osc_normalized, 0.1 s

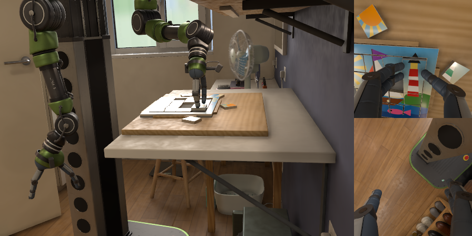R -105 -266 669, -8 11 -99, 67 74 3, 126, tips 0 -75 146, 12 74 147, -12 74 147. L 337 -3 923, -1 6 -100, 9 -99 -6, 34, tips 0 25 145, 12 -26 147, -12 -26 147. Base. Camera 669 -1126 1166, -34 91 -25, 94 33 -5

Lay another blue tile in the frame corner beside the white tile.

[0.000, 0.000, 0.000, 0.000, 0.000, 0.000, -1.00, 0.000, 0.000, 0.000, 0.000, 0.000, 0.000, 0.000, 0.000, 0.000, 0.002, -0.001, -0.016, 0.000, 0.000, 0.000, 0.70, 0.000, 0.000, 0.000, 0.000, 0.000, 0.000, 0.000, 0.000, 0.000, 0.000, 0.000, 0.000]
